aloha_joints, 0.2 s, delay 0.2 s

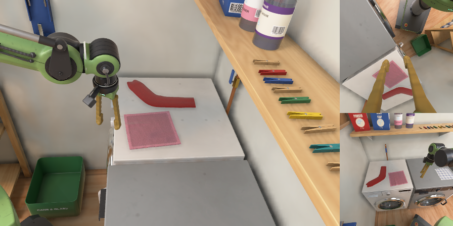R joints 38 -6 110 9 89 -63, 456 -272 1091, 9 11 -99, -42 91 6, 44. Torso joints 185. Camera 29 -779 1690, 64 42 -64, 61 -79 10
[0.664, -0.097, 1.923, 0.151, 1.551, -1.092, 0.45, 0.185]

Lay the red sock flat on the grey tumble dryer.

[0.508, 0.010, 1.980, 0.217, 1.526, -1.089, 0.45, 0.185]
